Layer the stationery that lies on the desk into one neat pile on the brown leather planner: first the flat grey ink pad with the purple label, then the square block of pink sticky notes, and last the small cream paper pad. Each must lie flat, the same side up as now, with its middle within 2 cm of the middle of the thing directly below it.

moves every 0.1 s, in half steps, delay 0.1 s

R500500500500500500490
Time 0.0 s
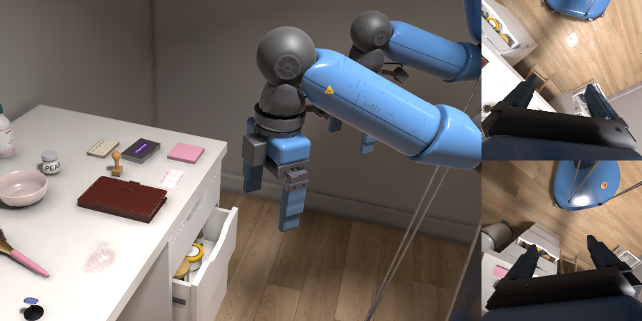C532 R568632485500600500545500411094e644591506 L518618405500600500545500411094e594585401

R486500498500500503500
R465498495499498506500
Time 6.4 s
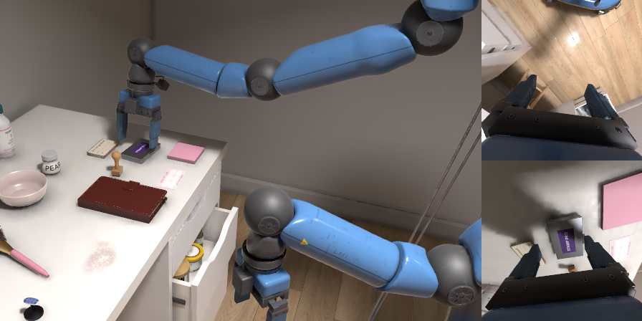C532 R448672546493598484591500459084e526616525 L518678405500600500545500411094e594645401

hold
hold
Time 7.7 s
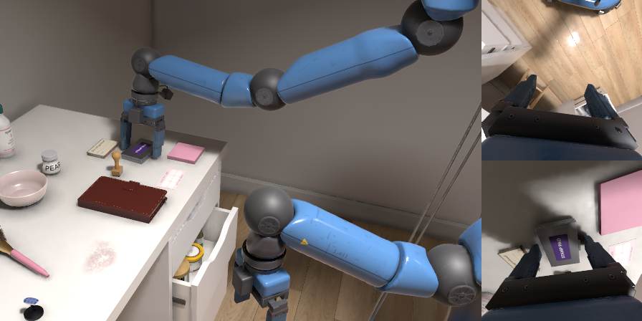C532 R450678544493598484591500458084e529621523 L518678405500600500545500411094e594645400

R500500500500500500476
hold
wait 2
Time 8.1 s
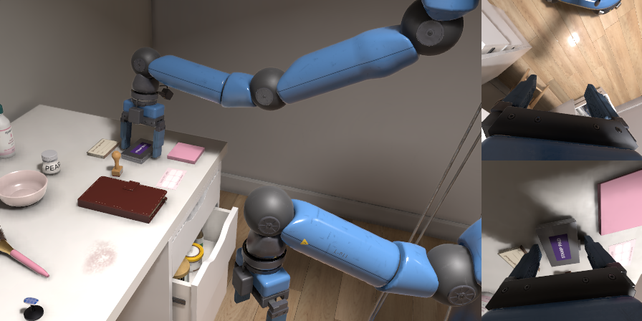C532 R450678544493598484591500458084e529621523 L518678405500600500545500411094e594645400

hold
hold
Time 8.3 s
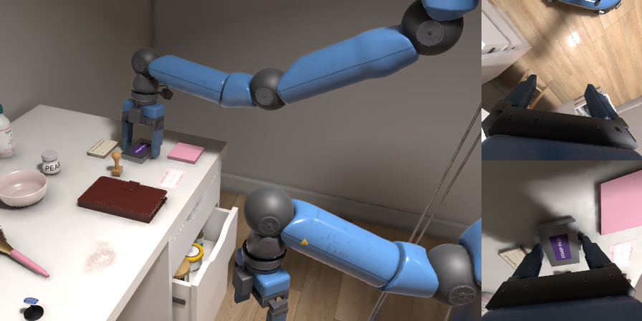C532 R450678544493598484591500458069e529621523 L518678405500600500545500411094e594645400

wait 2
R500500500500500500492
hold
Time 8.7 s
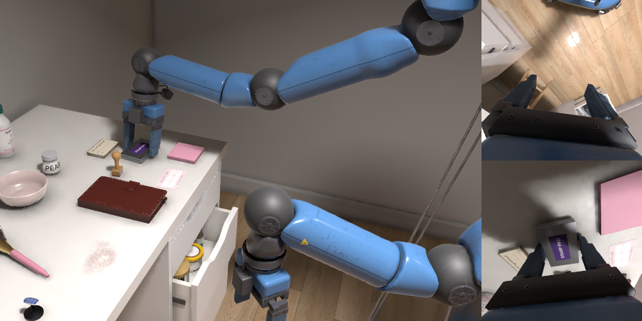C532 R450678544493598484591500458065e529621523 L518678405500600500545500411094e594645400

hold
hold
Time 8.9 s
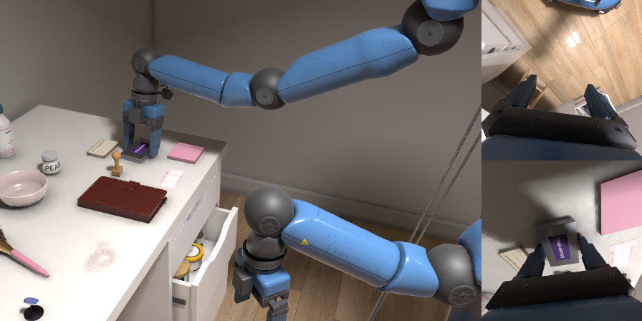C532 R450678544493598484591500458065e529621523 L518678405500600500545500411094e594645400

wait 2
R500480500500500500507
R500458500500502500500
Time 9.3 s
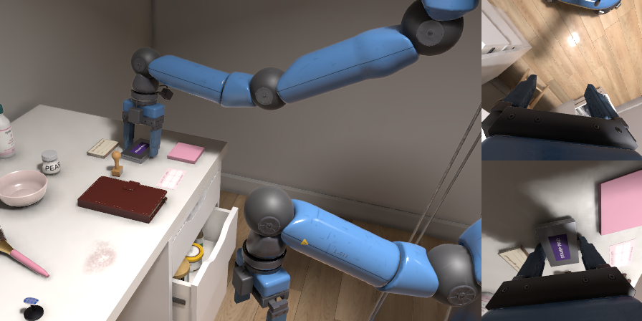C532 R450678544493598484591500458065e529621523 L518678405500600500545500411094e594645400

R499440496500510500500
R500432490499522498500
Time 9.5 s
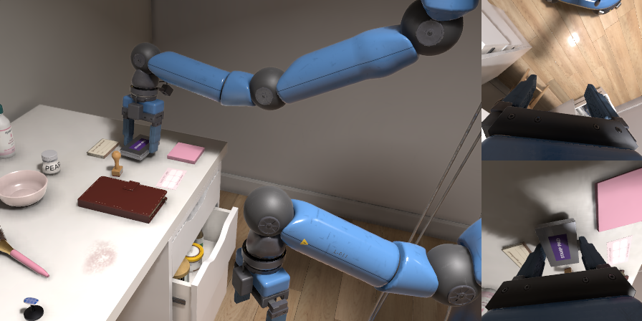C532 R450674544492598484591500458065e529620523 L518678405500600500545500411094e594645400

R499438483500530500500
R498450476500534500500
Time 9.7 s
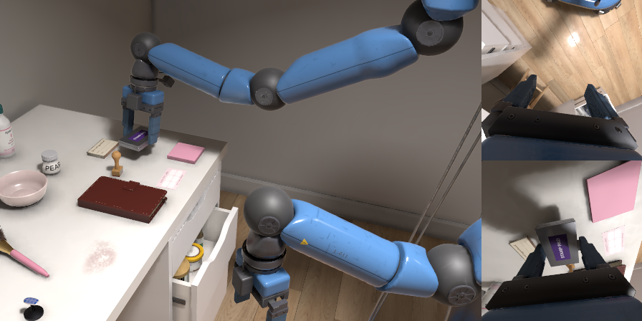C532 R450666543492598485587500451065e529621522 L518678405500600500545500411094e594645400

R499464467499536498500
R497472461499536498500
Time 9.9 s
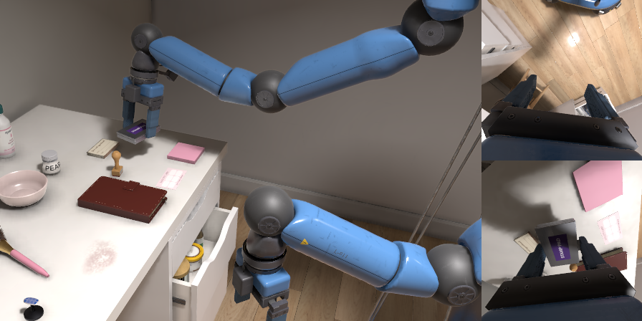C532 R450661540489598486580500440066e529622521 L518678405500600500545500411094e594645400

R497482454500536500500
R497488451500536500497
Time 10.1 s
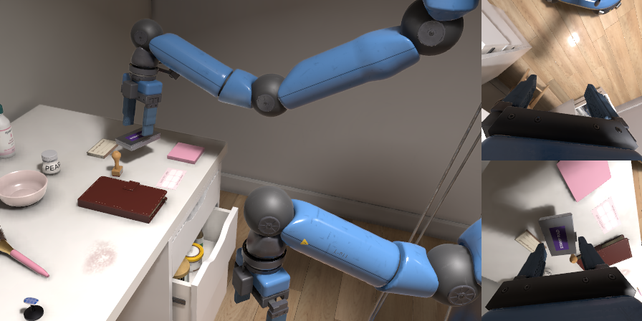C532 R450658536488598487571500429062e529623518 L518678405500600500545500411094e594645400

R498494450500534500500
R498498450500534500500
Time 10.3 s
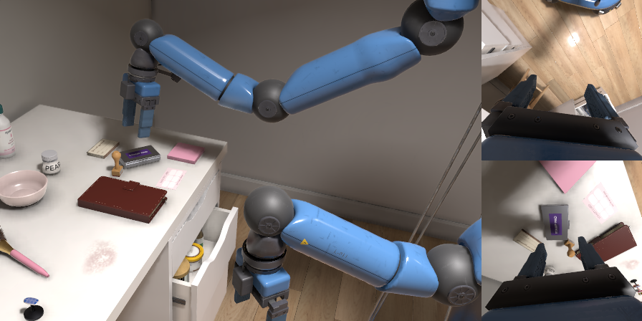C532 R449656531486598489560500420062e529625515 L518678405500600500545500411094e594645400

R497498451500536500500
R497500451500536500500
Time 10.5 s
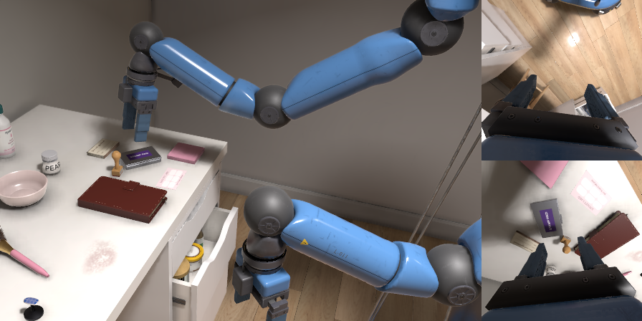C532 R449656525485598492549500413059e530627512 L518678405500600500545500411094e594645400

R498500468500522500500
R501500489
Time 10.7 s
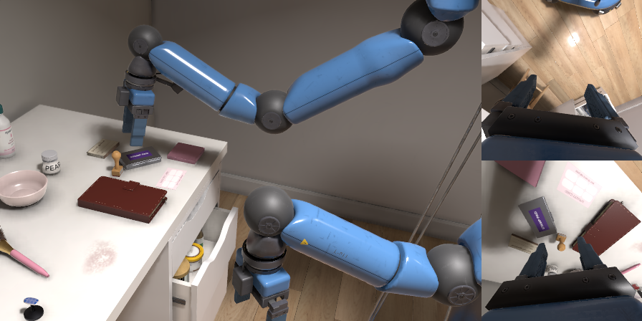C532 R449656520484598494537500407059e530629508 L518678405500600500545500411094e594645400

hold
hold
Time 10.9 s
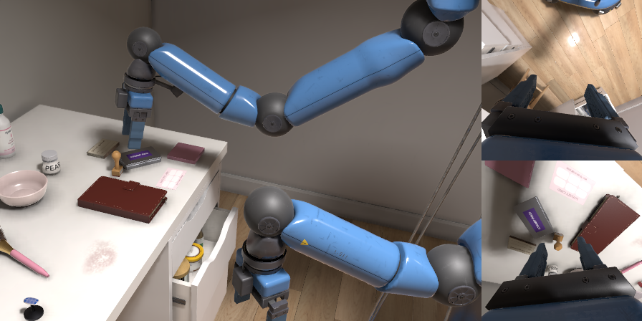C532 R449656518484598494534500406059e531629507 L518678405500600500545500411094e594645400

R503502516500498503523
R502508532498496504500
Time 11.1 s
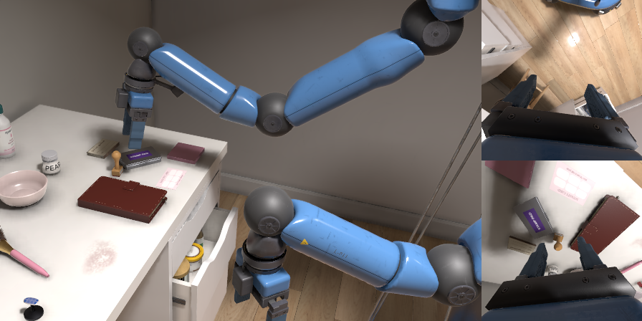C532 R449656518484598494534500406059e531629508 L518678405500600500545500411094e594645400

R503518549496490508500
R503530562494486515500
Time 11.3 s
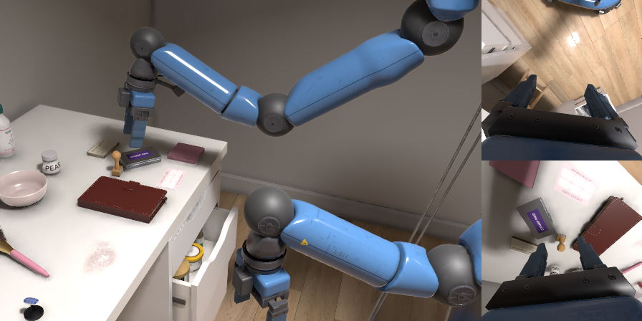C532 R449657521482598493535500406059e532630509 L518678405500600500545500411094e594645400

R504544556493484516500
R503554542493484513500
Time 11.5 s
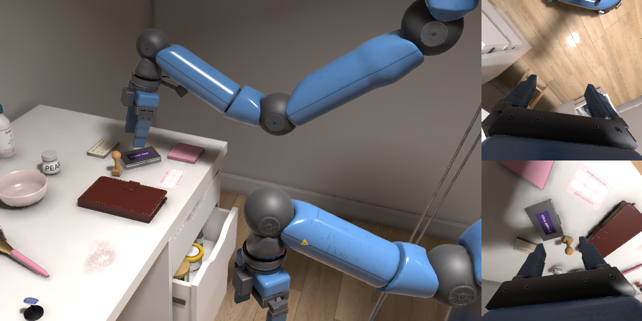C532 R449660528478597490540500408073e534632513 L518678405500600500545500411094e594645400

R500550523496488511500
R500540510496492508500
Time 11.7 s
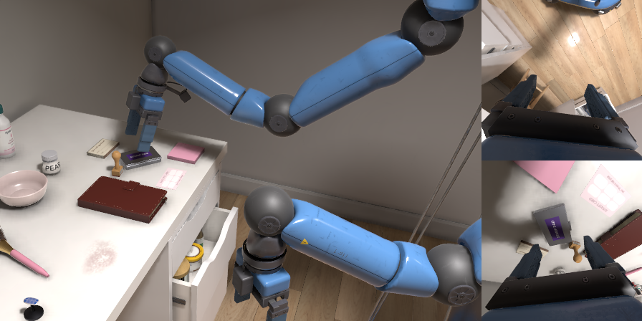C532 R449666533473595486546500411082e537634516 L518678405500600500545500411094e594645401

R500532503
R500530500
